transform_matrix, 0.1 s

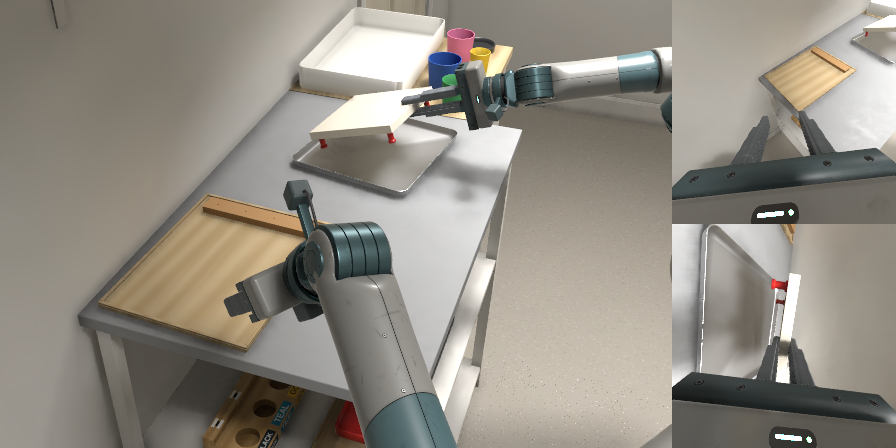R 498 -680 941, 91 -23 -34, 31 -14 94, 16. L 684 84 1062, 48 -55 -68, -75 -66 0, 54. Base. Camera 514 849 1726, 7 -81 -58, -100 -9 0
right matrix: 0.260 0.311 0.914 0.498 0.964 -0.140 -0.227 -0.680 0.058 0.940 -0.336 0.941; gripper: 0.016
left matrix: 0.454 -0.748 0.483 0.684 -0.509 -0.663 -0.549 0.084 0.731 0.004 -0.682 1.062; gripper: 0.054
base: 0.000 0.000 0.000

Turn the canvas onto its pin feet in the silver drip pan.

right matrix: 0.251 0.306 0.918 0.499 0.966 -0.136 -0.219 -0.680 0.058 0.942 -0.329 0.920; gripper: 0.000
left matrix: 0.454 -0.748 0.483 0.684 -0.509 -0.663 -0.549 0.084 0.731 0.003 -0.682 1.062
